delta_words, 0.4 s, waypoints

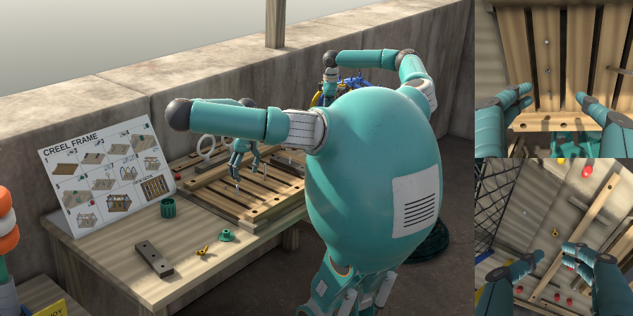R 376 811 2058, 1 100 -1, -19 0 -98, 26, tips 0 -23 144, 12 20 145, -12 20 145. L 24 848 1606, -1 100 0, 75 1 66, 67, tips 0 43 145, 12 -41 147, -12 -41 146. Base. Camera 955, 0 44 90, 100 0 0

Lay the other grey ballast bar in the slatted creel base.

R right 1 down 90 near 1 tipaway 0 open 5t500499501i500504501m500504501 L left 90 down 9 near 110 cw 3 open 1t500500500i500500500m500500500
